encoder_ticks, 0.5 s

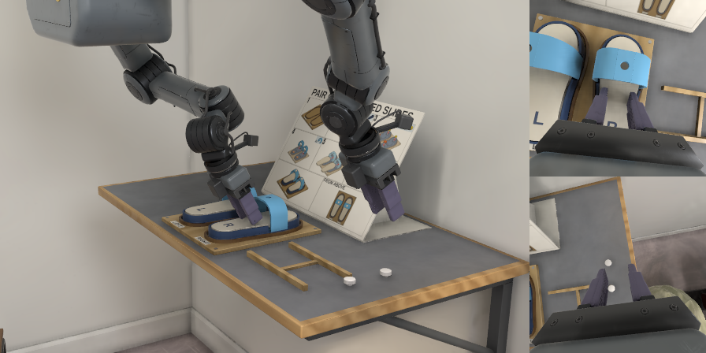R joints 78 85 -120 127 -27 -37 -71, 374 -374 952, 47 0 -88, 0 -100 0, 38. L joints 33 15 -87 102 -63 -84 -30, 307 -16 851, 47 0 -88, 0 -100 0, 36. Torso joints 541. Base. Camera -494 -1353 1361, 51 82 -26, 85 -53 1
2940,3020,686,3496,1745,1624,1244,38,2425,2217,1059,3207,1334,1096,1702,36,541,0,0,2048

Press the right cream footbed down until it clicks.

2906,2914,681,3446,1763,1556,1358,38,2273,2240,1268,3294,1267,1001,1570,36,541,0,0,2048
